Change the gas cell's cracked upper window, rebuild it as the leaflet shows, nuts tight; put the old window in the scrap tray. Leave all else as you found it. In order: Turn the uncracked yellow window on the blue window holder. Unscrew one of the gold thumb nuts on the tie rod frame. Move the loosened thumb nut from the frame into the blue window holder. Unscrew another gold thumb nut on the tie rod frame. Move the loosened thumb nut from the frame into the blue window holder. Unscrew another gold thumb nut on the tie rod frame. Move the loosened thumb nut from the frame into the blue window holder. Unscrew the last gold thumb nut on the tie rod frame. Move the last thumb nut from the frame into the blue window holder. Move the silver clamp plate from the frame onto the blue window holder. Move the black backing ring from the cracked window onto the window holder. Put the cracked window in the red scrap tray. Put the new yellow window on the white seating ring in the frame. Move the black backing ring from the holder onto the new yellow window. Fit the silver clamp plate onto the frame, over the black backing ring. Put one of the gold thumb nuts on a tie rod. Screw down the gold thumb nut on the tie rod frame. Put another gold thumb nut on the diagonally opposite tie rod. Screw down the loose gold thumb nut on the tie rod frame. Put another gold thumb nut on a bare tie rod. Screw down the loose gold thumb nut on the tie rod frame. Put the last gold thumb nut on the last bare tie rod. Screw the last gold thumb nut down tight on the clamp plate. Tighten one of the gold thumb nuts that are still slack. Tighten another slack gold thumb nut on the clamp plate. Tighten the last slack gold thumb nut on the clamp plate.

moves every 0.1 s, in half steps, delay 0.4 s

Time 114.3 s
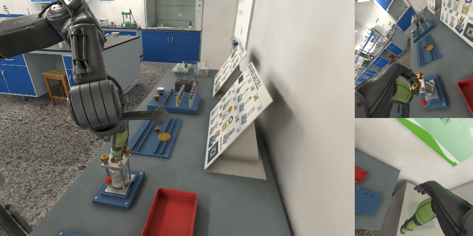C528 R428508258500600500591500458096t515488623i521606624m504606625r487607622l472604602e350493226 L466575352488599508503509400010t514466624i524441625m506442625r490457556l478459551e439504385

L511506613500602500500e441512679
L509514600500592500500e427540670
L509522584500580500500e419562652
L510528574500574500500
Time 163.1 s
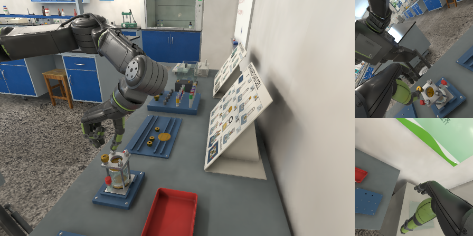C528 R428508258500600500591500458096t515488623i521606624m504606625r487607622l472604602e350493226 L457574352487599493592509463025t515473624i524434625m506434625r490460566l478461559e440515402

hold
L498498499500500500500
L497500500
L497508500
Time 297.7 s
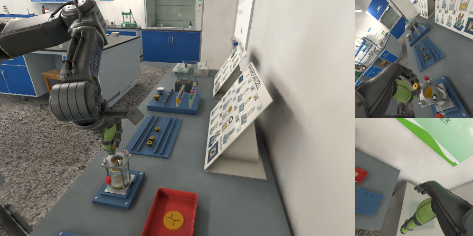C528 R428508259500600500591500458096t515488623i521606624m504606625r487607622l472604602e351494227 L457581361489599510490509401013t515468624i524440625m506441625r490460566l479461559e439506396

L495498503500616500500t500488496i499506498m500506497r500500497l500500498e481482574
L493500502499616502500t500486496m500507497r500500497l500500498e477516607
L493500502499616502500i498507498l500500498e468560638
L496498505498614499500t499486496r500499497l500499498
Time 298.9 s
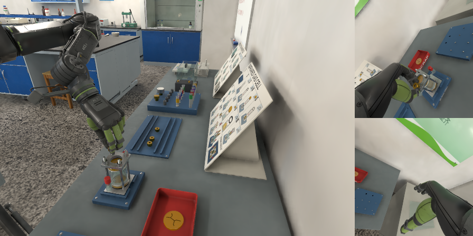C528 R428508259500600500591500458096t515488623i521606624m504606625r487607622l472604602e351494227 L457581361514599503428508569011t517467624i523441625m507442625r490458557l478459551e415516449

L500498503499556502500
L500500503499558502500e515514489
L500498503499564502500
L500498503500566503500t498487495r500499500
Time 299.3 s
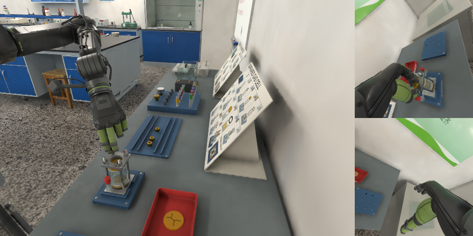C528 R428508259500600500591500458096t515488623i521606624m504606625r487607622l472604602e351494227 L457581361513599496467508594011t516467624i524441625m507442625r490458556l478458551e411518452

L502498501500574503500
L503498500499590502500
L503498500500602500500
L501498498500610500500e571496400
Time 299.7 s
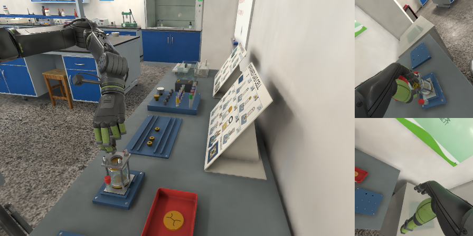C528 R428508259500600500591500458096t515488623i521606624m504606625r487607622l472604602e351494227 L457581362510599491513508599011t516467624i524441625m507441625r490457556l478458551e416520449

L503498497500616500500
L503498497500618500500
L501498498502610501500e543500392
L501498498503592500500
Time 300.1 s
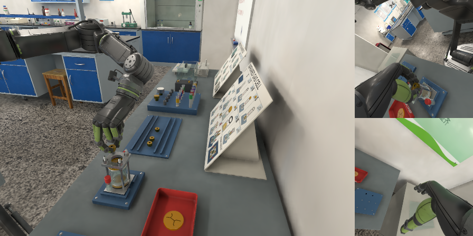C528 R428508259500600500591500458096t515488623i521606624m504606625r487607622l472604602e351494227 L457581362501599486576509564011t516467623i524441625m507441625r490457556l478458551e429520433

L500498497503568500500t499492498i499505499m499505498
L497498500503538500500t500498500i500501500m500501500
Lt500502500i500499500m500498500
L499498502501502498500t500503500i500496500m501496500
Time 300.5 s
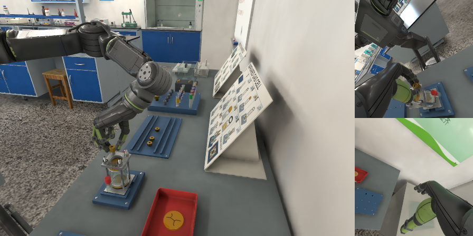C528 R428508259500600500591500458096t515488623i521606624m504606625r487607622l472604602e351494227 L458581361491599488600509497011t515467623i524441625m507441625r490457556l478458551e437520417

Lt500504500i500495500m500495500
L499498502500500500500
Lt500501500i500497500m500496500r500501501l500500501
L497492500t499501500i500498500m500497500r500502503l500501503
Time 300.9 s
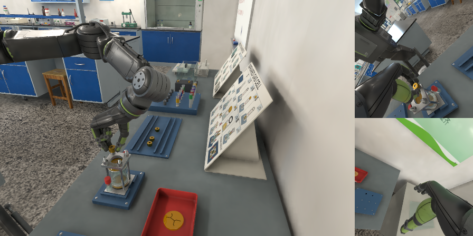C528 R428508259500600500591500458096t515488623i521606624m504606625r487607622l472604602e351494227 L458581361488599492596509473015t516469624i524439625m506439626r490457556l478458551e439520409

L499474502500498500500t499502501i500498500r500503505l501503504e498484499
L504458514500484500500r500502506l500501504
L516454543500448500500r500500504l500501502
L530462576500416500500r500500504l500500502
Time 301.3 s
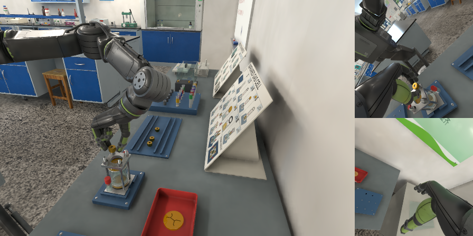C528 R428508259500600500591500458096t515488623i521606624m504606625r487607622l472604602e351494227 L458581361488599492596509473022t516471624i524435626m507434626r490457557l478458551e439520409

L540478601500398500500r500500502e455502610
L545500610500388500500r500500502l501500502e443504612
L543524606500386500500r500500502
L535548597500386500500l500500502
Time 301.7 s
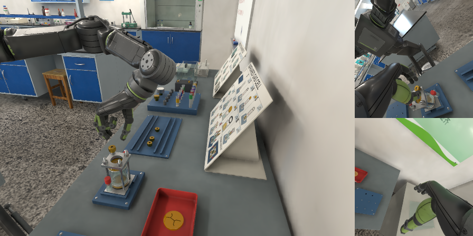C528 R428508258500600500591500458096t515488623i521606624m504606625r487607622l472604602e351494227 L461573367491599489600509499026t515474625i524433626m507433626r490459563l478460555e437517415

L526574580501386498500l500500502
L516590564501384498500
L509594548501386498500
L504588532500392497500
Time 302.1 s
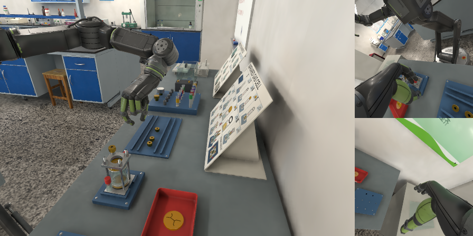C528 R428508259500600500591500458096t515488623i521606624m504606625r487607622l472604602e351494227 L471577393503599486559510580026t515474625i524433626m507433626r490460566l479461558e420521445

L500568516500412497500
L497544503500438497500
L497520495500470497500
hold
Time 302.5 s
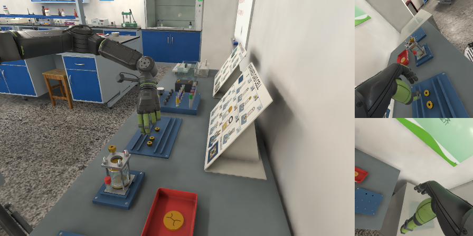C528 R428508259500600500591500458096t515488623i521606624m504606625r487607622l472604602e351494226 L475597405511599494477508597026t515474625i524433626m506433626r490460566l479461559e402526459

L497498497501500498500
hold
hold
L497498497500500500500
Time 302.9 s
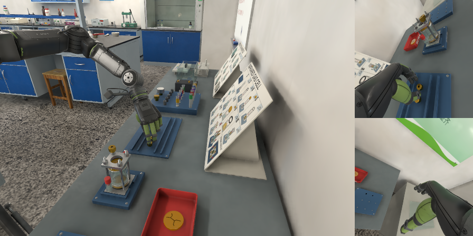C528 R428508259500600500591500458096t515488623i521606624m504606625r487607622l472604602e351494226 L475604406513599497450509586026t515474625i524433626m506433626r490460566l479461559e398527461

hold
L498504499
L497514500
L497518497
L497514497t500496500i500503500m500503500
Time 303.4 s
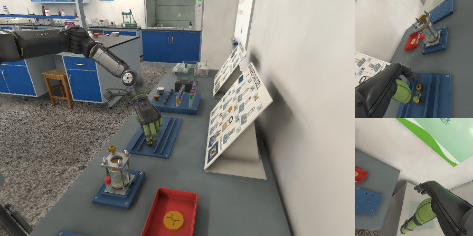C528 R428508259500600500591500458096t515488623i521606624m504606625r487607622l472604602e351494227 L475604406513599498450509586026t515474625i524433626m506433626r490460566l479461559e398527461

L497510497t500493500i500506500m500506500
hold
L497500500t500494500i500506500m500506500
Lt500499500i500506500m500502500
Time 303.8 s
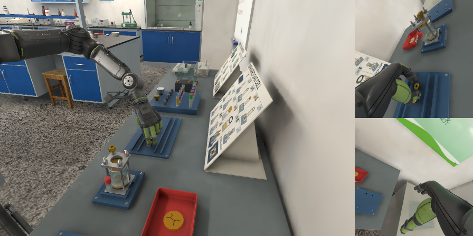C528 R428508259500600500591500458096t515488623i521606624m504606625r487607622l472604602e351494227 L475607406513599498450509586024t515473625i524433626m506434626r490460566l479461559e400527460

Lt500494498i500502499m500504498r500500499
Lt501487496i499504498m499506497r500500497l500500498
Lt501485495m499507497l501500497
L498492499t501488496m500506497r500500497
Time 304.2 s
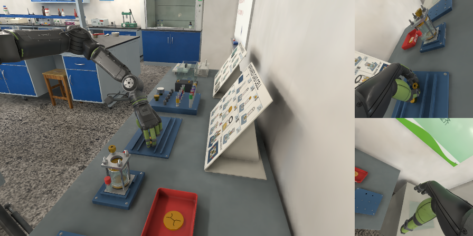C528 R428508259500600500591500458096t515488623i521606624m504606625r487607622l472604602e351494227 L475608406513599498450509586013t515468625i524440626m507439626r490460566l479461559e400527460

L497484497500498500500t501488496i499506498m500507497r500500497l501499498
L495470496500486500500r500500497l501500498
L495458493500470500500t500488496r500500497l500500498
L495452490500460500500r500500497l500500498
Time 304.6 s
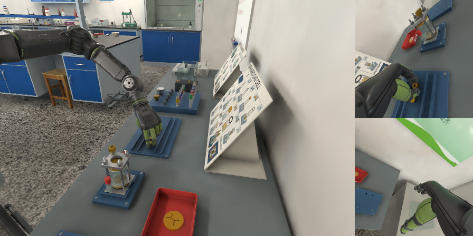C528 R428508259500600500591500458096t515488623i521606624m504606625r487607622l472604602e351494227 L475608406513599498450509586011t516465624i524440625m506439626r490460563l479461557e400527460

L495454488500456500500t500486496i499507498m500508497l500500498
L493456486501456498500t500484495i498508498m500509497r500499497l500499498e488504505
L495454485501456498500t500483494i498508497m499509496l500499498e492504501
L496454486500454500500e500502497
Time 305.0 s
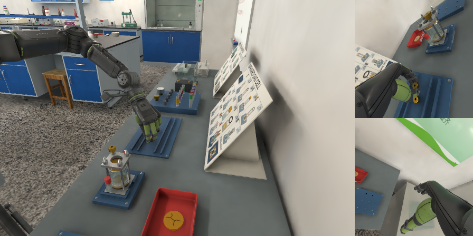C528 R428508259500600500591500458096t515488623i521606624m504606625r487607622l472604602e351494227 L474601405513599500435508575011t516466624i524440625m506439625r490460560l479460554e395527462

L496452480500450500500t501483494r499499499l500499499
L491440468500438500500m500509496
L490426457500424500500
Re500498500 L487426444500414500500r500498499e602470434
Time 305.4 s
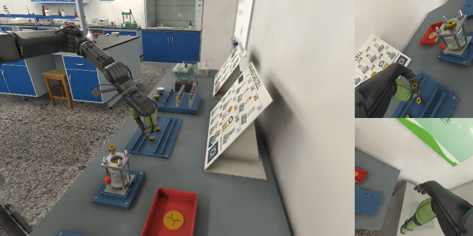C528 R428508259500600500591500458096t515488623i521606624m504606625r487607622l472604602e351494227 L473591402512599505414508550010t515466624i523441625m506440625r491459557l479459552e394527463

L484438423502406501500
L485446410503400500500
L483466398502400501500
L479482392503400503500e600466320
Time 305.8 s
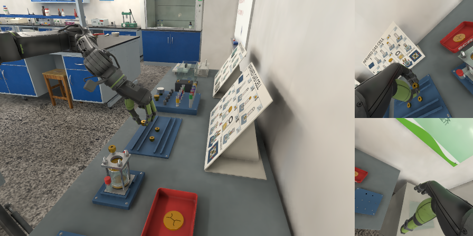C528 R428508259500600500591500458096t515488623i521606624m504606625r487607622l472604602e351494227 L472578394507599510400508498010t515466624i523441625m506440625r490458556l478459551e407524456

L478494388502398504500e570444306
L479498387502396501500e537434307
L482506402502410501500e514462337
L484518423500430500500e504496376
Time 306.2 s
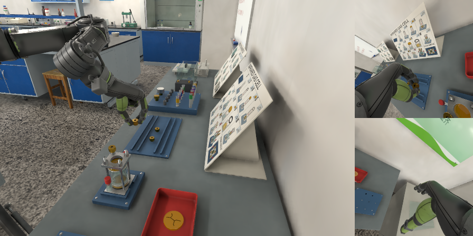C528 R428508259500600500591500458096t515488623i521606624m504606625r487607622l472604602e351494227 L470570376500599513422508438010t515466624i523441625m506440625r490457556l478458551e429517432

L491528455500456500500e500510423
L496532483499482502500e497504463
L497522500e497496485
Le500498494
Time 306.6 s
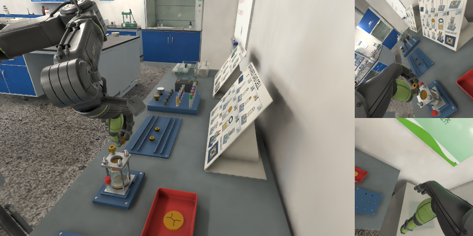C528 R428508258500600500591500458096t515488623i521606624m504606625r487607622l472604602e350494227 L466572351490599511487509401010t515466624i523441625m506440625r490457556l478458551e439507388

L499498502
hold
hold
Lt500483494
